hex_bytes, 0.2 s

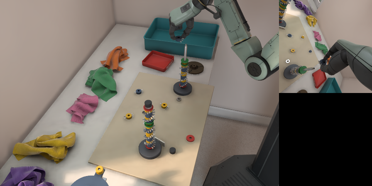R 142 635 1048, -4 96 27, -99 -1 -13, 12, tips 19 35 148, 21 76 150, 8 54 76, -13 52 68. Camera 960, -3 68 73, 100 5 0

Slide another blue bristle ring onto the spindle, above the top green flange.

7DC66883B7E3808790FFF800800800800800800800800800800800800
